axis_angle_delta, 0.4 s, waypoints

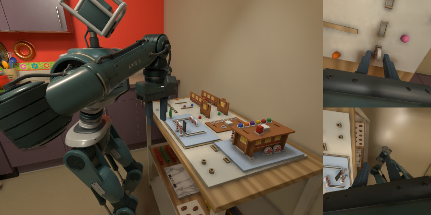R 310 -300 223, 0 0 -100, -76 -65 0, 40. L 344 388 46, 0 0 -100, -94 -34 0, 30. Base. Camera 336 -751 446, -2 92 -38, 100 2 0

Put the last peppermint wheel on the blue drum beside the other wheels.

right position: 0.0 0.0 0.0
left position: 0.0 0.0 -1.2; rotation: -0.33 -0.94 0.04 0.1; gripper: 0.7
base: 0.0 0.0 0.0
